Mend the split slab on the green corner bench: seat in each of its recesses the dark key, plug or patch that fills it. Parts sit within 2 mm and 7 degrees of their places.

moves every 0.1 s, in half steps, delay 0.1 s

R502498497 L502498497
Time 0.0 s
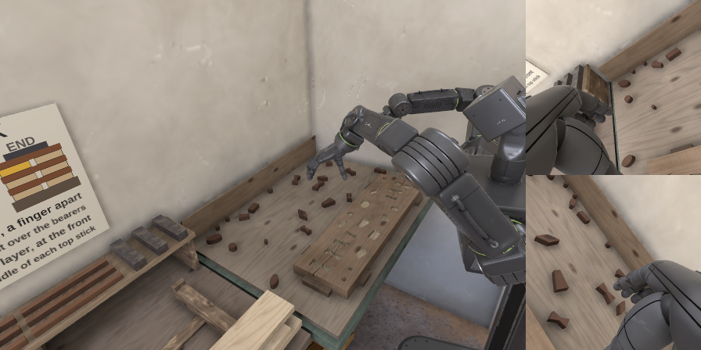C528 R591641543500600500407500537081t513490603i518589604m503590605r489590602l476588586e688600528 L534619456500600500593500463081t513510603i518411604m503410605r489410602l476412586e564569371

R502494497 L502496497
R501486498e499488502 L502486497e499488502
R501472498e499474502 L500474497e499474502
R500458497e499458502 L500458497e499458502
R501446496e499450502 L501446496e499450502
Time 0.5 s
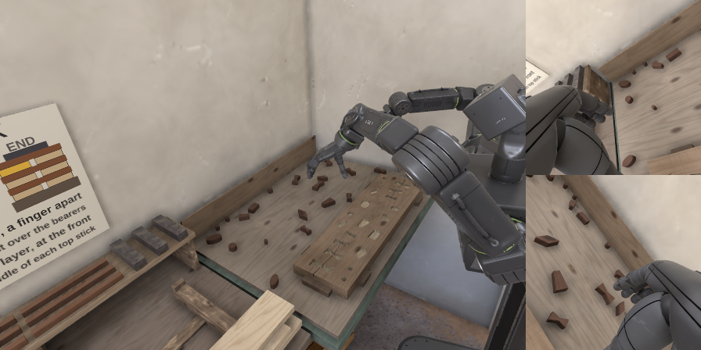C528 R591639543500600500407500537081t513490603i518589604m503590605r489590602l476588586e688598528 L534617456500600500593500463081t513510603i518411604m503410605r489410602l476412586e564567371

R501434496e499446502 L502434497e502446501
R502434497e499446502 L502436497e500446500
R501436498e499446502 L502438497e500446503
R501442498e499446502 L502444497e499446502
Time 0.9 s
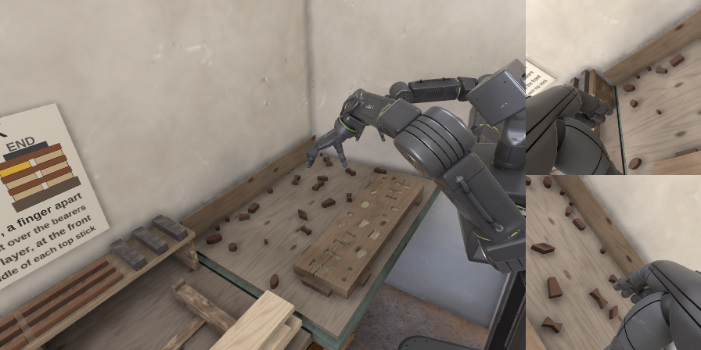C528 R591629543500600500407500537081t513490603i518589604m503590605r489590602l476588586e688590528 L534607456500600500593500463081t513510603i518411604m503410605r489410602l476412586e564558371

R501444498e499446502 L500444497e499446502
R502444497e500446500 L500444497e499446502
R502444497e500446500 L501444496e499446502
R502444497e499446502 L502446497e499446502
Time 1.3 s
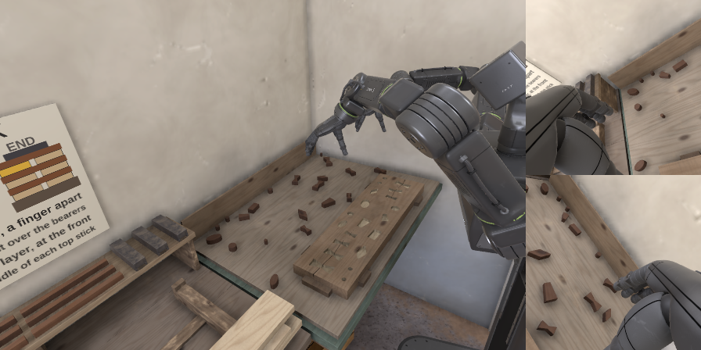C528 R591619543500600500407500537081t513490603i518589604m503590605r489590602l476588586e688580528 L534597456500600500593500463081t513510603i518411604m503410605r489410602l476412586e564549371

R502446497e499446502 L502446497e499446502
R501446496e499446502 L502446497e499446502
R501446496e499446502 L502446497e499446502
R501444496e499446502 L502444497e499446502
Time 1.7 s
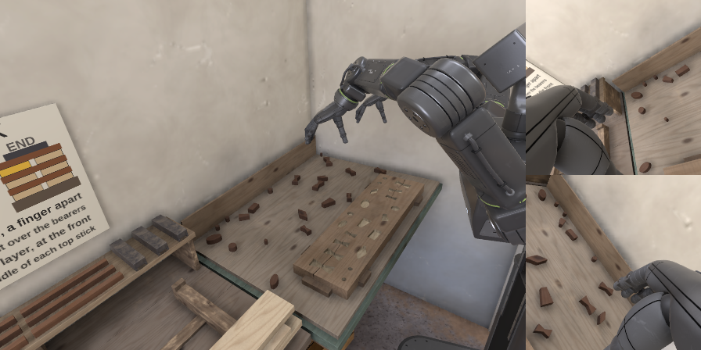C528 R591611543500600500407500537081t513490603i518589604m503590605r489590602l476588586e688571528 L534589456500600500593500463081t513510603i518411604m503410605r489410602l476412586e564540371

R502444497e499446502 L501444496e499446502
R502448497e499446502 L501448496e499446502
R501456498e500446500 L501456496e499446502
R501468498e499460502 L502470497e499460502
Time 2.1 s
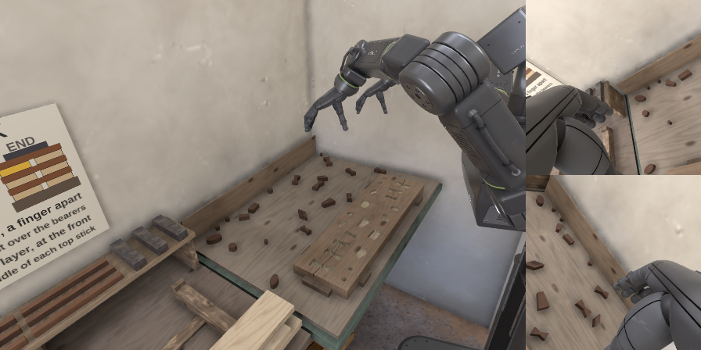C528 R591601543500600500407500537081t513490603i518589604m503590605r489590602l476588586e688562528 L534579456500600500593500463081t513510603i518411604m503410605r489410602l476412586e564530371

hold
hold
hold
hold
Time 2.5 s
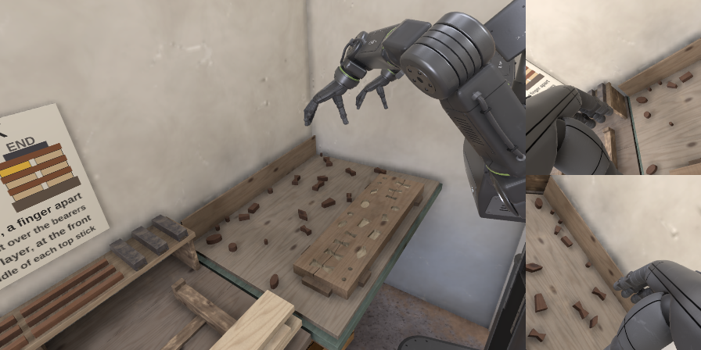C528 R591597543500600500407500537081t513490603i518589604m503590605r489590602l476588586e688556528 L534575456500600500593500463081t513510603i518411604m503410605r489410602l476412586e563525371

B503501504
B511505514
L498498496 B522510528
B533515541
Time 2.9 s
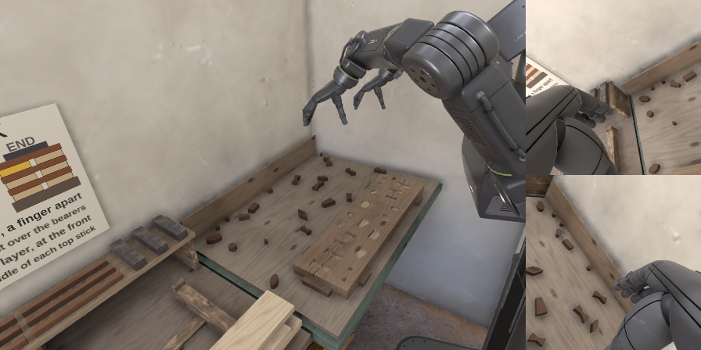C528 R587597542499600500406500535081t513490603i518589604m503590605r489590602l476588586e684557529 L532575454499600500594500465081t513510603i518411604m503410605r489410602l476412586e562525370

B542520553
R486500495 B549524562
B553527568
B555528571
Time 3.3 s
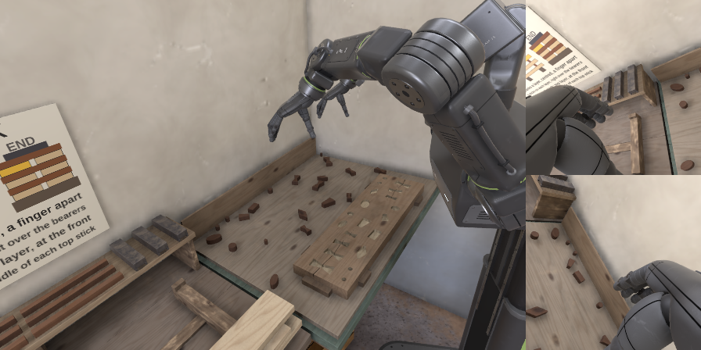C528 R546597529500600500402500520081t513490603i518589604m503590605r489590602l476588586e649557532 L505575433500600500598500481081t513510603i518411604m503410605r489410602l476412586e551526356

B554527571
B552525567
L508496499 B547523560
B539519550
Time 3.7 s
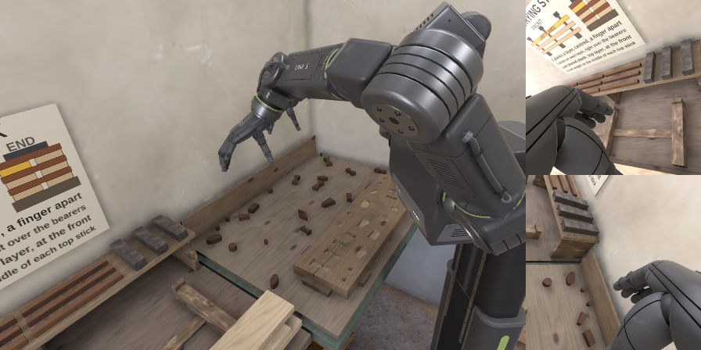C528 R500597503500600500400500500081t513490603i518589604m503590605r489590602l476588586e602556527 L479575401500600500600500500081t513510603i518411604m503410605r489410602l476412586e540525336

B530514538
B519509525
B509504511
hold
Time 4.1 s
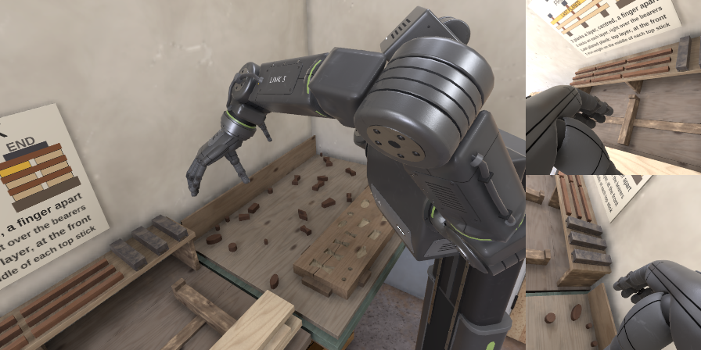C528 R479597487501600500400501490081t513490603i518589604m503590605r489590602l476588586e575556519 L468575383501600500599499510081t513510603i518411604m503410605r489410602l476412586e535525323

hold
hold
hold
hold
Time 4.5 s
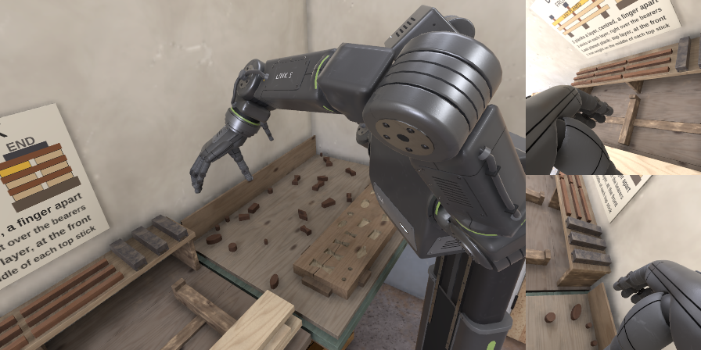C528 R481597488500600500400500490081t513490603i518589604m503590605r489590602l476588586e573556519 L470575385500600500599500510081t513510603i518411604m503410605r489410602l476412586e535525323

hold
hold
hold
hold
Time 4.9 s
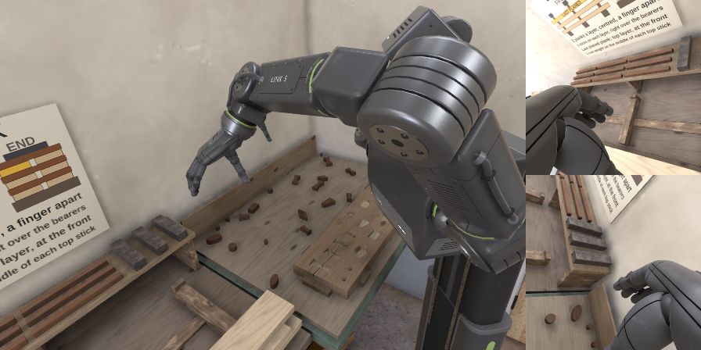C528 R480597487500600500400500490081t513490603i518589604m503590605r489590602l476588586e573556519 L469575384500600500599500510081t513510603i518411604m503410605r489410602l476412586e535525322

hold
hold
hold
hold
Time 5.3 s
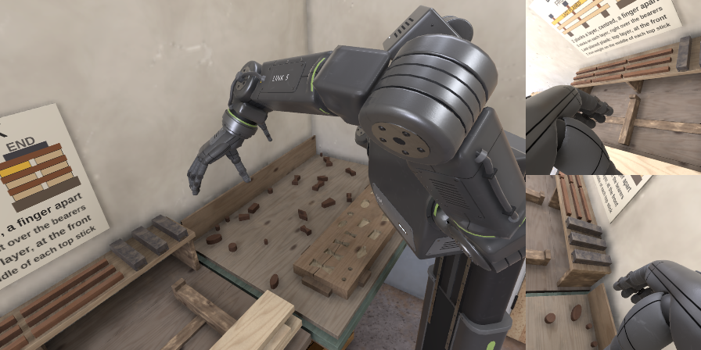C528 R480597488500600500400500490081t513490603i518589604m503590605r489590602l476588586e573557519 L469575384500600500599500510081t513510603i518411604m503410605r489410602l476412586e535525323

Ri501500500r500493501l500499501
Rm501500500r500468497l501483506
Ri502500500m502500500r501447476l505456499
Rr502453458l506447476
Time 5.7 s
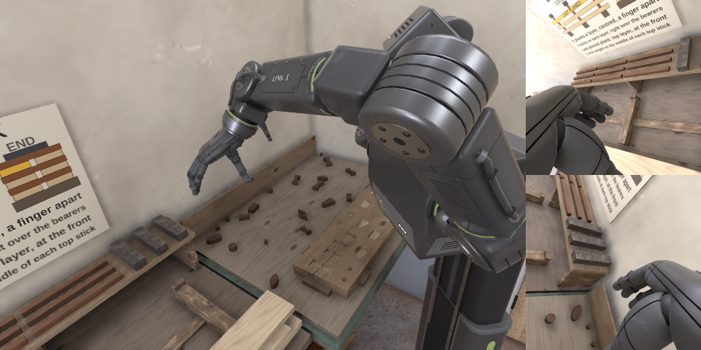C528 R480597488500600500400500490081t513490603i518589604m503590605r489580603l476584588e573556519 L469575384500600500599500510081t513510603i518411604m503410605r489410602l476412586e535525323

Rr502474460l504463460
Rr500495476l501486465
Rr500499493
Rr500500495l501500495
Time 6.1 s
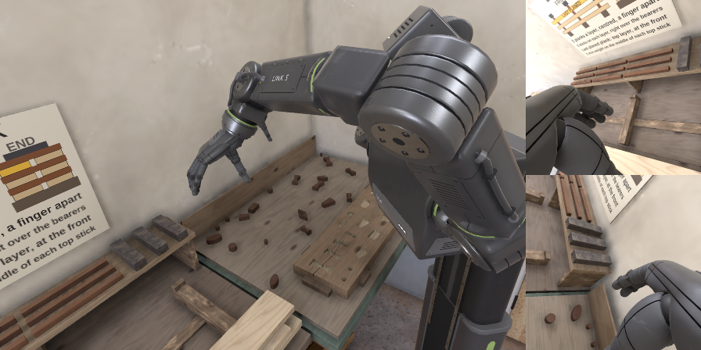C528 R480597488500600500400500490081t513489603i520589604m505590605r491534559l482533553e573556519 L469575384500600500599500510081t513510603i518411604m503410605r489410602l476412586e535525323

R499512504500506500500t500505501i500492501m500494500l501500498
R492536514500518500500t500511501i500486501m500489500
R486562527500532500500t500511501i500486501m500488500
R480582535500542500500t500513500i500489500m500488500
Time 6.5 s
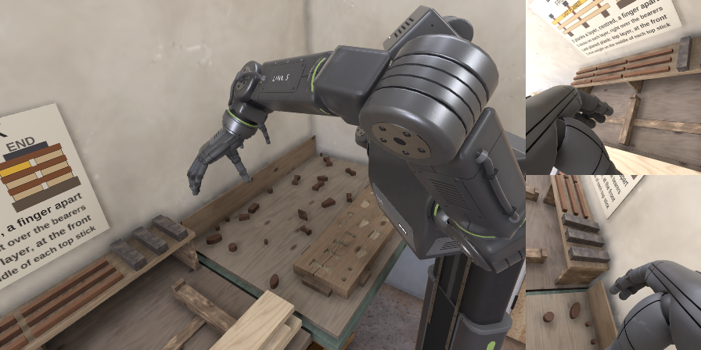C528 R479600489500600500400500496071t513496604i520579606m505582605r491533556l482533550e572556519 L469575384500600500599500510081t513510603i518411604m503410605r489410602l476412586e535525323

R477592540502548501500t500512500i500491500m500488500
R475598541502548501500t500506500i500496500m500490500
R476598544502550501500t500506500i500496500m500495500
R477598543502550501500t500506500
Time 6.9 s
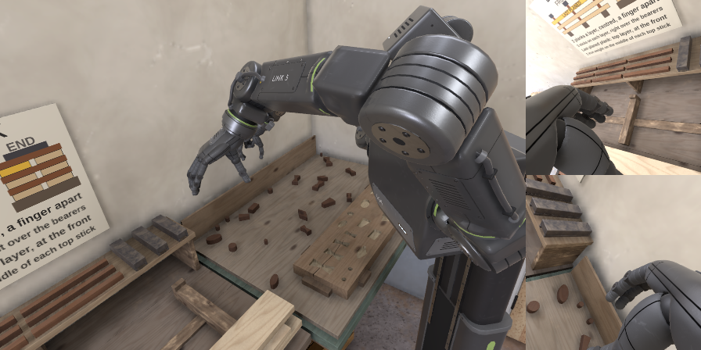C528 R475616496500600500403501523048t513508605i520569606m505569605r491533556l482533550e568557519 L469575384500600500599500510081t513510603i518411604m503410605r489410602l476412586e535525323

R477598543502550501500t501521497i499490499m500492498r500500498l500500498
R475598541502550501500t500501500i500499500m500499500r500500499l500501500
R474598543502550501500l500500501
R476598544502552501500r500500501l500500501
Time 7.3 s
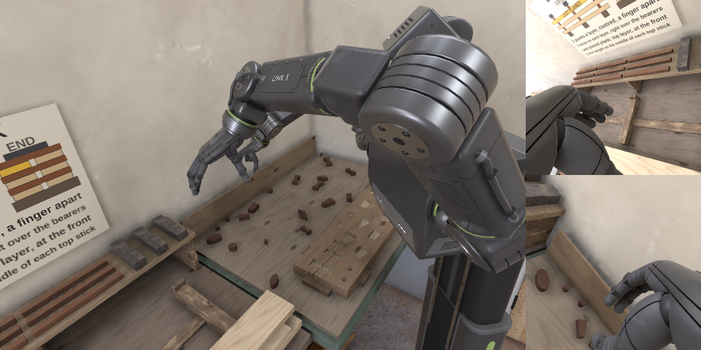C528 R470633504500600500413501550033t513519604i519564605m505565605r492533555l482533549e559567522 L469575384500600500599500510081t513510603i518411604m503410605r489410602l476412586e535525323

R476598544502552501500
R476598544502550501500
R475600541502550501500
R475600541502550501500
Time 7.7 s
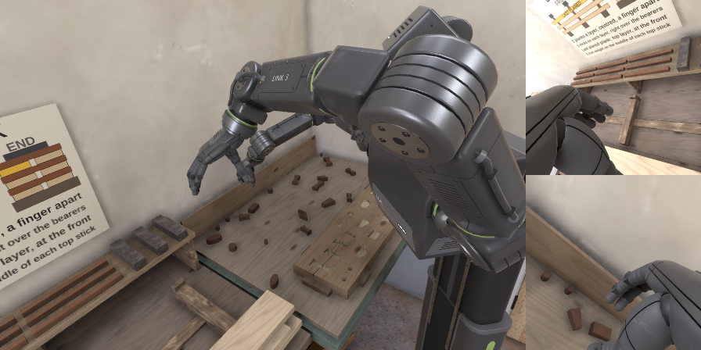C528 R466650512500600499431500573043t513511605i520567606m505567605r492533556l482533550e552588524 L469575384500600500599500510081t513510603i518411604m503410605r489410602l476412586e535525322

R475600541500552500500e457610467
R475598541501550498500e448584463
R475598541503550500500e446570459
R475598541503550500500e439562454
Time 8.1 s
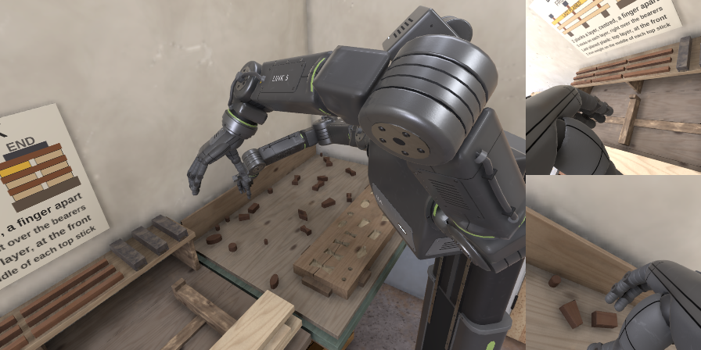C528 R461667519500600499455501590043t513511605i520567606m505567605r492533556l482533550e546607519 L469575384500600500599500510081t513510603i518411604m503410605r489410602l476412586e535525322

R475598541502550501500e440564447
R475598541502550501500e437566437
R477590535502544501500e437562433
R482578529502538501500
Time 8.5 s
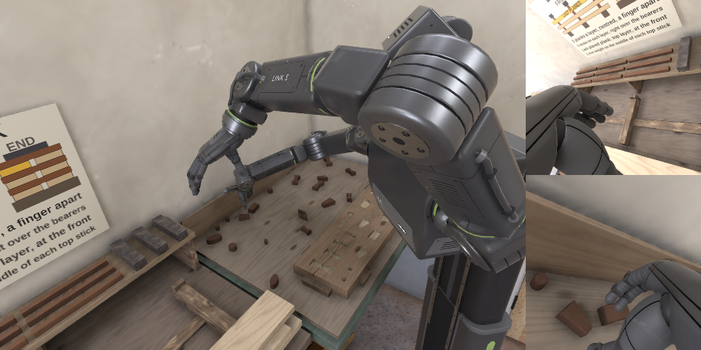C528 R457684527500600499483501599043t513511605i520567606m505567605r492533556l482533550e536618511 L469575384500600500599500510081t513510603i518411604m503410605r489410602l476412586e535525322

R490556517502526501500
R497530508
hold
hold
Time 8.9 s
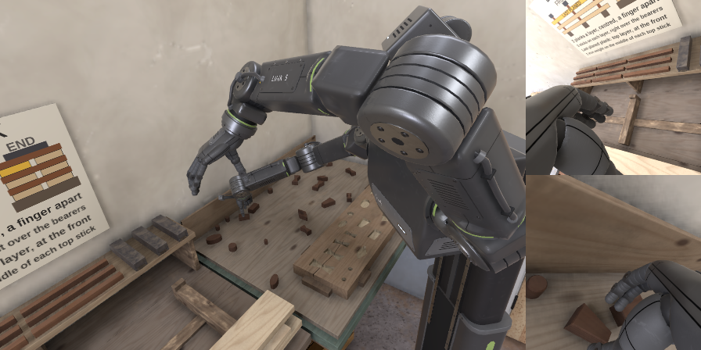C528 R455693530500600499497501600043t513511605i520567606m505567605r492533556l482533550e528624502 L469575384500600500599500510081t513510603i518411604m503410605r489410602l476412586e535525322

hold
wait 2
R501498498
R501508498t500506500i500495500m500495500
R500528500501500498500
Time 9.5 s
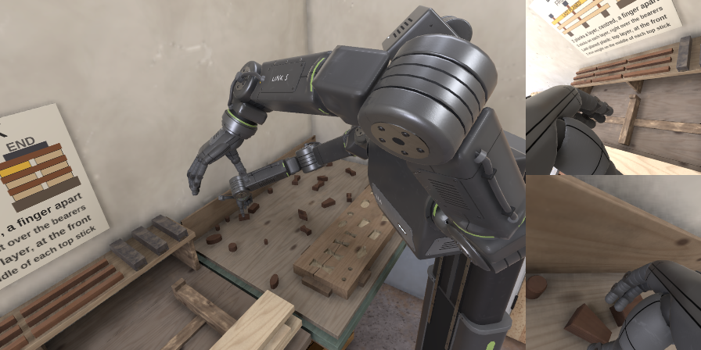C528 R455693530500600500498500600043t513511605i520567606m505567605r492533556l482533550e528625502 L469575384500600500599500510081t513510603i518411604m503410605r489410602l476412586e535525322

R497538500i500495500m500495500
R499532502t500505500i500494500m500495500
Rt500504500i500494500m500495500
R504506498t500504500i500494500m500495500
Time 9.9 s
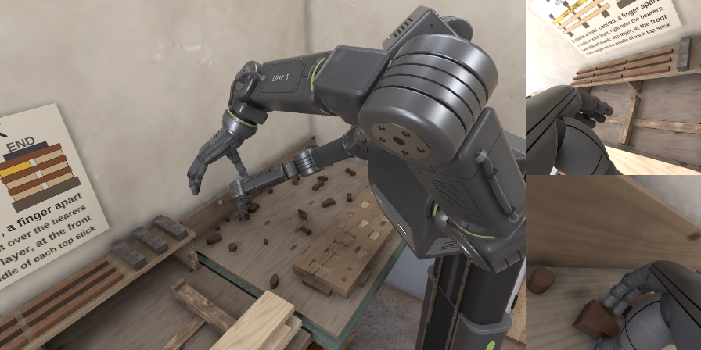C528 R454699531501600500497500600031t513517605i520561606m505561605r492533556l482533550e525627498 L469575384500600500599500510081t513510603i518411604m503410605r489410602l476412586e535525322

Rt500504500i500494500m500495500
Rt500505500i500494500m500495500
Rt500505500i500494500m500495500
R501496498t500500499i500499500m500495500
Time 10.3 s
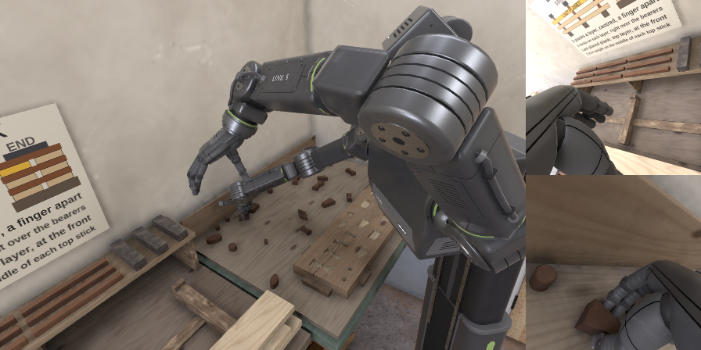C528 R454700531501600500498500600021t513521605i520554606m505555605r492533556l482533550e525627498 L469575384500600500599500510081t513510603i518411604m503410605r489410602l476412586e535525322

Rt500499500i500499499m500495500
Rt500504499i500496499m500499499
Rt501511498i499493498m500498498r500501499
Rt501517496i499491498m500497498r500500497l501500498
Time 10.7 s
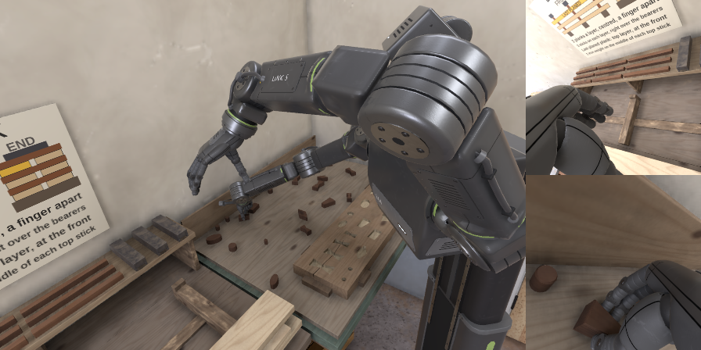C528 R454700530501600500498500600019t513520605i520553606m505551606r492533556l482533550e525627498 L469575384500600500599500510081t513510603i518411604m503410605r489410602l476412586e535525322

R504496498t502519495i498490497m500494497
R505494496
Rt502517495r500500498l501500498
Rr500500498
